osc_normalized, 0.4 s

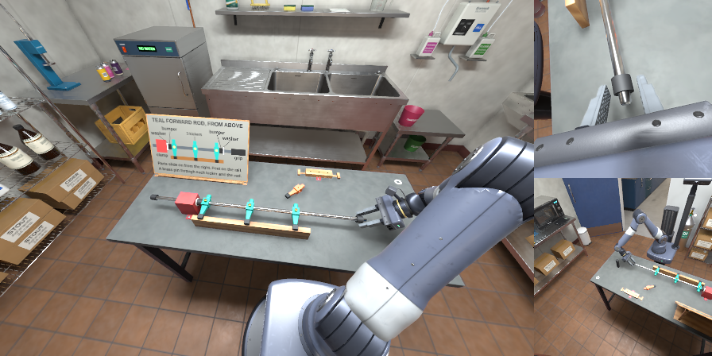R 400 -145 918, -1 70 -71, 100 2 0, 40. Base. Head 8 48. Camera 19 163 1526, 66 9 -74, 14 -99 0

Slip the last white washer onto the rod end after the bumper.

[0.014, -0.014, 0.095, -0.026, -0.001, -0.001, 0.27, 0.000, 0.000, 0.000, 0.000, 0.000]
